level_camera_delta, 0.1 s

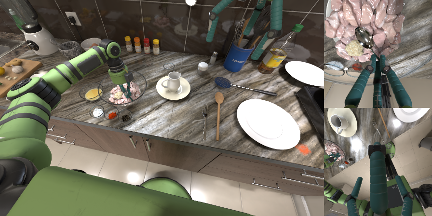R 163 151 282, 0 100 0, 98 0 -20, 102. L -177 496 438, 10 98 -15, 83 0 56, 11. Camera 1429, 0 81 58, 100 0 0

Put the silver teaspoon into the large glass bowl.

R500500500500500500501 L500500500500500500489
